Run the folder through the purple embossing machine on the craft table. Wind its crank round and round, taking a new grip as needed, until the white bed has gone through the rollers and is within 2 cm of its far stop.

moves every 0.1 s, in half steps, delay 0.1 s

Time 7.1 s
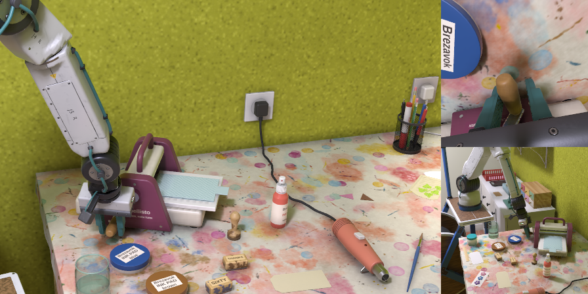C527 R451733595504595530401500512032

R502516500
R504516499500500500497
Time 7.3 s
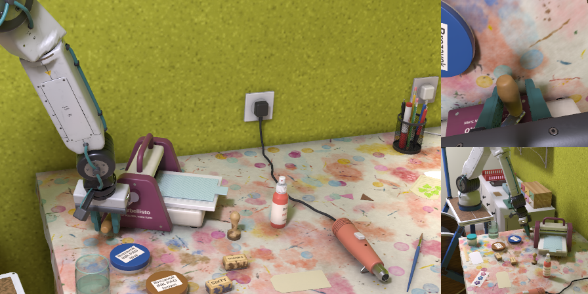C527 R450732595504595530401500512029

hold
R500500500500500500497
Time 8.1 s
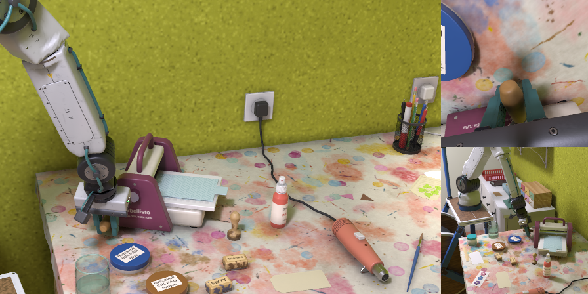C527 R448731595504595530401500512023

R482412502
R502402500
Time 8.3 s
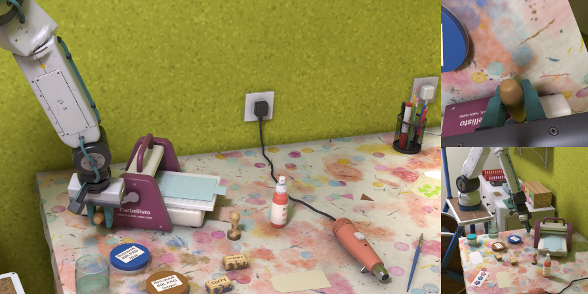C527 R446726596504595530401500512023

R524404497
R544412494
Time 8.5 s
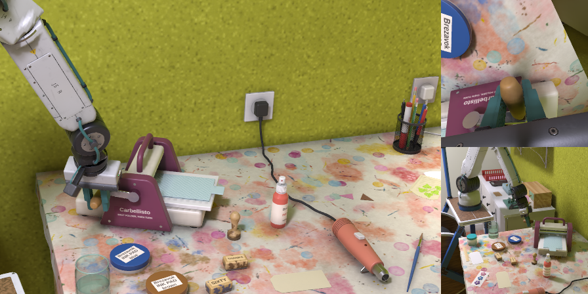C527 R446715596504595530401500512023

R558424495
R572440493500502500500
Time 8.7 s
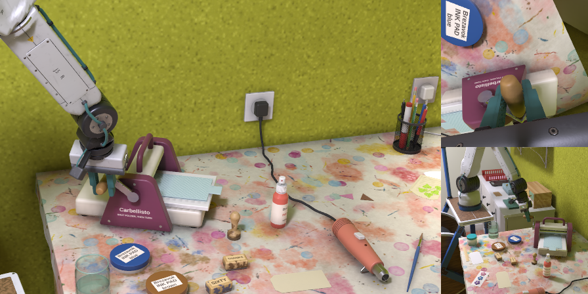C527 R450706595503595530401500512023

R579458490
R581488490500500498497
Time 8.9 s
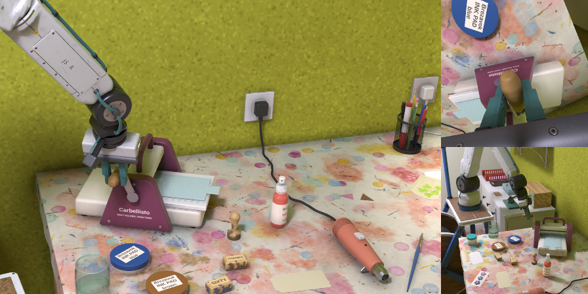C527 R460699594503595530401499512022

R577520490
R567552491
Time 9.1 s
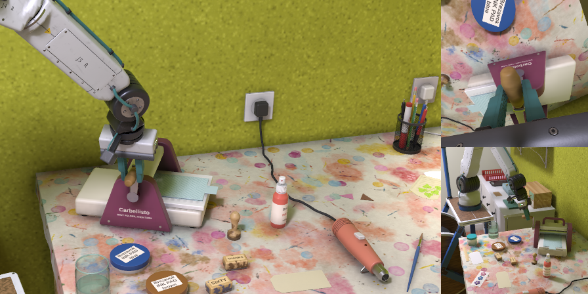C527 R466698593503595530401500512022

R558574493500500500497
R538590495
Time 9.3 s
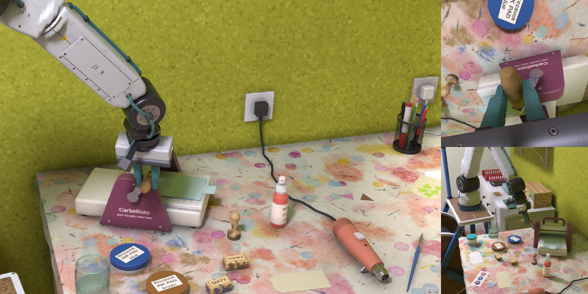C527 R474702592503595530401500512022

R520600495
R494602499
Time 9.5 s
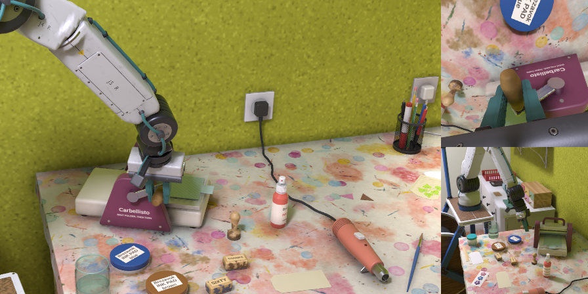C527 R480712592503595530401500512022

R478598501500502500510
R470576502500500498509
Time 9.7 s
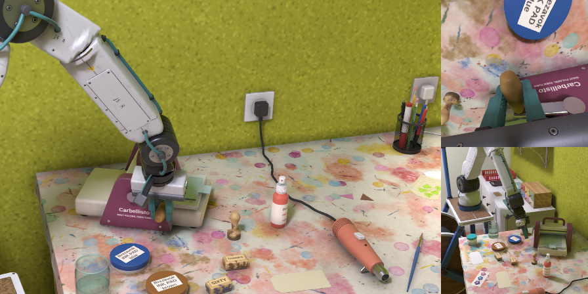C527 R480723592503595530401499512022

R476554501
R488534500
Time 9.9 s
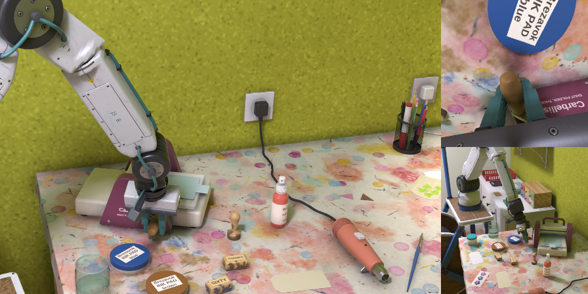C527 R476731592503595530401500512024

R492510499
hold
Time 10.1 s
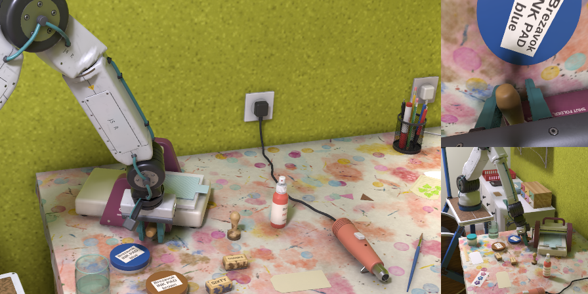C527 R475735592504595530401500512031

R498498500
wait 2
R504464498500502500500
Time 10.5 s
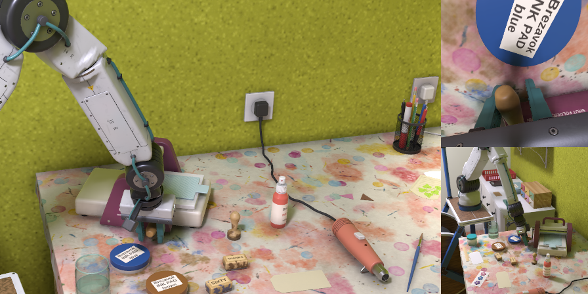C527 R475735592504595530401500512032

R506440497
R482476500
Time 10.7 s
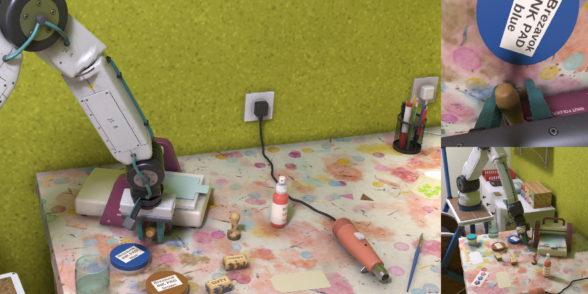C527 R475732592504595530401500512031

R450530506
R431542509
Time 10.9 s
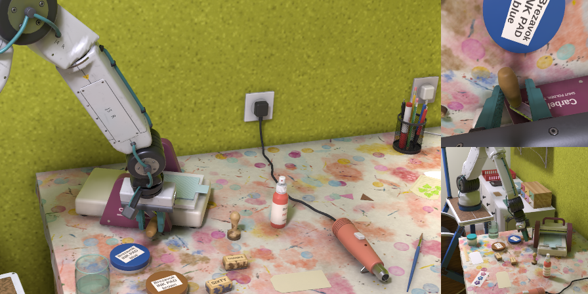C527 R474728592504595530401500513033

R422530508
R422510508
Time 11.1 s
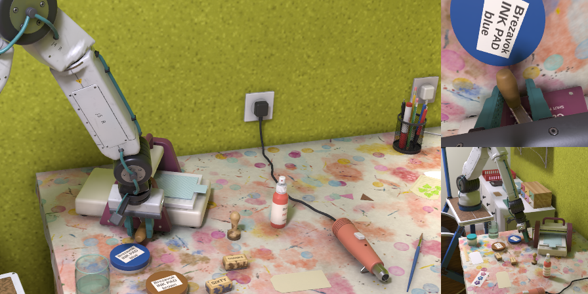C527 R464734593504595530401500513032

R429492509500500500497
R444482507
